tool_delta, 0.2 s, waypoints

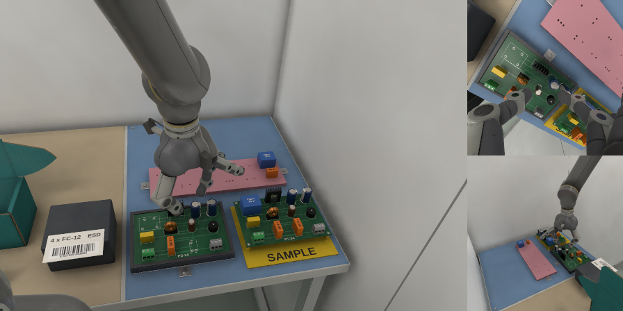R -61 534 522, 5 100 5, 67 -7 74, 43, tips 0 -35 176, 30 124 157, 0 32 178, -30 121 160. Base. Camera 633, 4 63 78, 100 -6 0

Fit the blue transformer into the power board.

R503540503499497537501t500500500i500500500m500500500r500503497 B500500500
